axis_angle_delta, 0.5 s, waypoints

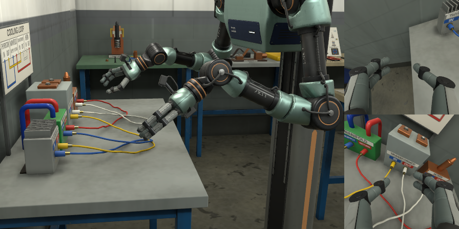R 532 -359 162, 83 -11 -54, 13 -91 38, 50, tips 0 -34 146, 12 33 147, -12 33 147. L 523 297 179, 81 10 -57, -15 -92 -37, 49, tips 0 34 145, 12 -33 146, -12 -32 146. Base. Camera 723 1204 487, -27 -92 -27, -96 28 1

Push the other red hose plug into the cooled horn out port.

right position: -0.7 6.1 1.7; rotation: 0.02 1.00 -0.04 1.7; gripper: 5.0; thumb: 0.0 0.0 0.0; index: 0.0 0.0 0.0; middle: 0.0 0.0 0.0
left position: 0.0 0.1 0.0; rotation: -0.51 -0.63 -0.59 0.1; gripper: 4.9; thumb: 0.0 0.0 0.0; index: 0.0 0.0 0.0; middle: 0.0 0.0 0.0
base: 0.0 0.0 0.0
